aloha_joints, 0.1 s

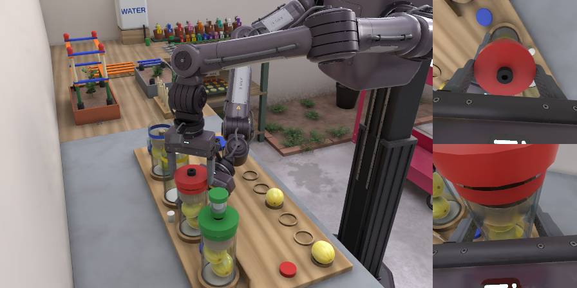R joints 73 -7 -132 59 14 -33 -70, 619 193 100, 75 54 -38, 58 -81 0, 77. L joints 100 20 -117 60 -74 19 6, 615 190 199, 0 0 -100, 82 -57 0, 86. Torso joints 810. Base. Camera 766 952 727, -24 -84 -49, -96 27 -1
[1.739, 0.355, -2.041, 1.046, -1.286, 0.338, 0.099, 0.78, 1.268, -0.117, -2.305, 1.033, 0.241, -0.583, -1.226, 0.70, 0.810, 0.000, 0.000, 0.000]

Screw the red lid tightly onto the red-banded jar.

[1.741, 0.356, -2.040, 1.048, -1.287, 0.339, 0.098, 0.67, 1.268, -0.118, -2.302, 1.031, 0.236, -0.578, -1.224, 0.54, 0.810, 0.000, 0.000, 0.000]
